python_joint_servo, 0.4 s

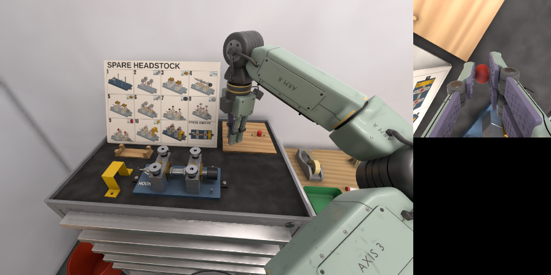R joints 63 110 -64 103 -64 109 107, 651 -52 1046, 1 -1 -100, -85 -52 0, 17. Torso joints 605. Base. Camera 242 6 1348, 79 5 -61, 7 -100 0
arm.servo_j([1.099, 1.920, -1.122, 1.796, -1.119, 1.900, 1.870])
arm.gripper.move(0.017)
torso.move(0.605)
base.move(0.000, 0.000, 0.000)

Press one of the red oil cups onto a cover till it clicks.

arm.servo_j([1.072, 1.986, -0.984, 1.904, -0.949, 1.929, 1.664])
arm.gripper.move(0.008)
